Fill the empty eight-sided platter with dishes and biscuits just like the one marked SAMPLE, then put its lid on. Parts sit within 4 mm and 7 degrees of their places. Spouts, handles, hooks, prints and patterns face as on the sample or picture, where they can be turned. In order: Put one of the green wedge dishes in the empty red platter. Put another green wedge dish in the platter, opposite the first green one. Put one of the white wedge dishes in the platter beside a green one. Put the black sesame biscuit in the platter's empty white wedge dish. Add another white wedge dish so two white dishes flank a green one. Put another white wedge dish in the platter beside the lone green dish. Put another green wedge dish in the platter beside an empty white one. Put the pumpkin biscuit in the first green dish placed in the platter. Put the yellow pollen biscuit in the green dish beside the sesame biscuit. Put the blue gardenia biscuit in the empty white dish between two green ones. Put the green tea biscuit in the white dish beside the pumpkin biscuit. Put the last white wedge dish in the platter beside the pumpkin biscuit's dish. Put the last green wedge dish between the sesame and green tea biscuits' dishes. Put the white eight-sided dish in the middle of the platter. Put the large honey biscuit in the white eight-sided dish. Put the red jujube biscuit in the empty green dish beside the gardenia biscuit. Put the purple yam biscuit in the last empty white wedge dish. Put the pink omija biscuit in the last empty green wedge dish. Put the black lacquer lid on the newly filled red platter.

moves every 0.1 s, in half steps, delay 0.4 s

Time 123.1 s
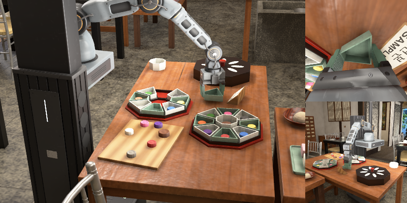C526 R556711694500600499599500514073e492606694

R395486517500430500500
R379498519500422500500
R371500521500418502500
R377504519500420502500
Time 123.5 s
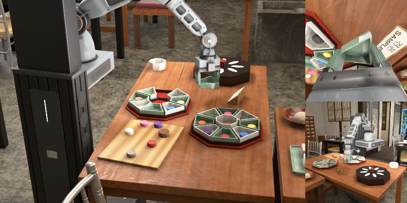C526 R548697695500600500595500531073e487592694

R384510520500424502500
R409522514498440502500
R437532510498456502500
R466528506500476502500
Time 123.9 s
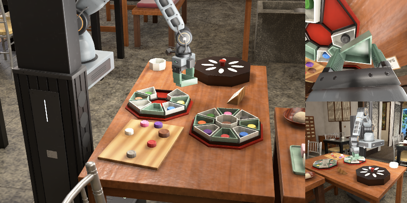C526 R522696699501600500561499579073e477576696

R488514503
R498504500
hold
hold
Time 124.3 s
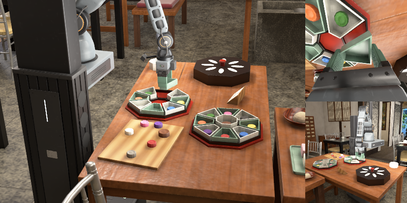C526 R505701702500600500525500597073e473572699

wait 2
R500502500
R500508498
R500520498
R500530500
R500534500
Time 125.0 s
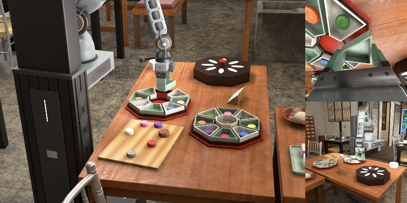C526 R504702702500600500524500597073e474573699

R500534500500500500510
R500524500
R500512500
R500504500
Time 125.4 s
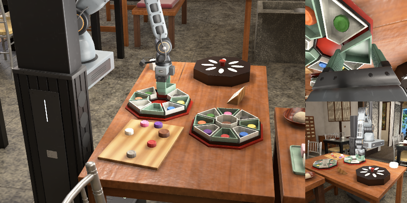C526 R504707702500600500524500597073e477576699

hold
hold
hold
hold
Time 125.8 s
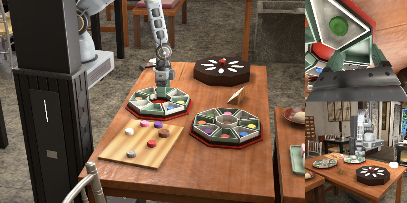C526 R504712701500600500524500597079e480580699

hold
R500490500
R500478502
R498454509
R497434521500498500511
R495436550
R491454580500498500500
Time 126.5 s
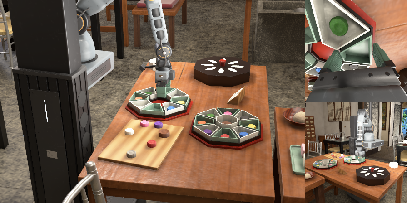C526 R504711701500600500524500597083e479580699

R487476607500498500500
R486492622500498500500
R486498628500496500500
R488500628
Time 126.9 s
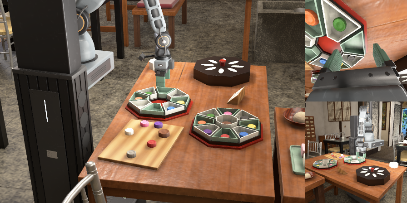C526 R503699707500600500523500597088e472571702

R486502630502496502500
R484502631
R486500628502498500500
R486500628502496500500
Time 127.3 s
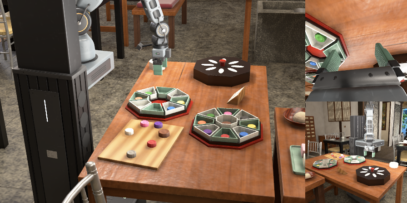C526 R500696732500600499521501598094e466569717

R486502628
R488502628500496500500
R489508615
R491516596502498500500
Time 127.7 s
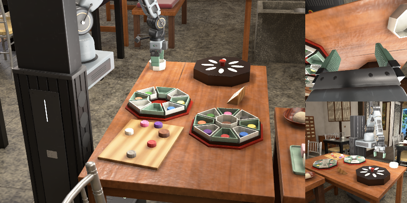C526 R497696760500600500519500598094e462574732

R494524563
R497526531
R501516512
R501506504
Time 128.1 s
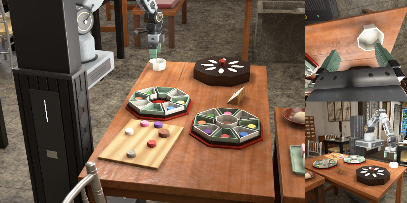C526 R493696786500600499517501599094e458582744

hold
hold
hold
hold
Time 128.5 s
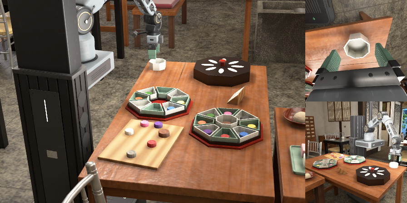C526 R492701795500600500516500599094e458588750

hold
R510504498
R520508496500502500500
R519518494
R513530495
R508536498
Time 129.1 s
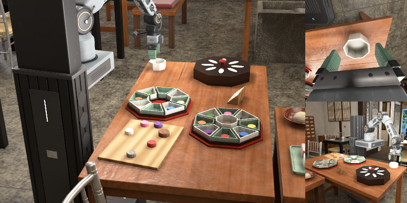C526 R493701795500600500516500599094e458588750

R504534499500500500481
R500522500
R500512500
hold
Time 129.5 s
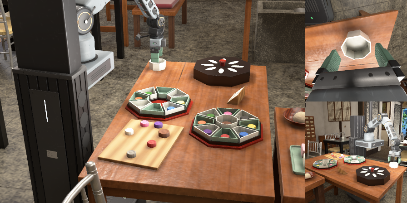C526 R496706795500600500517500598094e460592750

hold
hold
hold
hold
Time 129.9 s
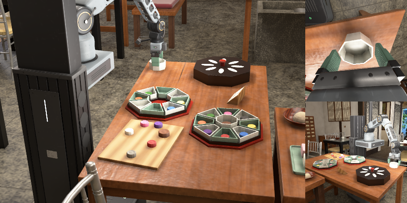C526 R496710794500600500517500598091e462596751

R498500500500500500493
hold
R500500500500500500504
hold
R500498500
R500490500
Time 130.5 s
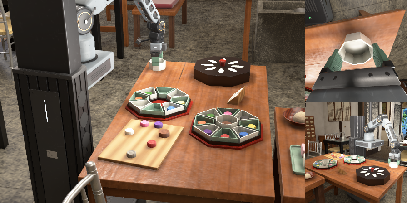C526 R496710794500600500517500598080e462596751

R500478498
R501452485
R501432467500502500500
R502432434
R501448403498502500500
R500470383
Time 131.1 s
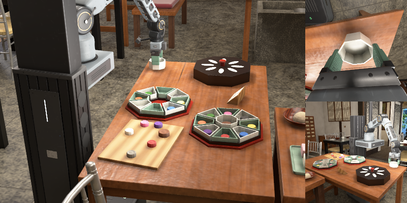C526 R496708794500600500517500598080e461594750

R501490375498502502500
R501498369
R502500370500502500500
R500500371
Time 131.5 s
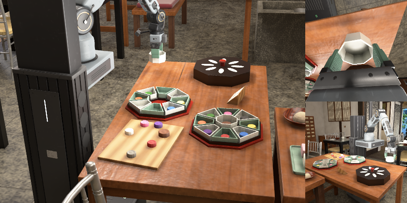C526 R497695781500600500519500598080e460580741

R500500371498504500500
R501500369
R501500369
R501500369498502500500
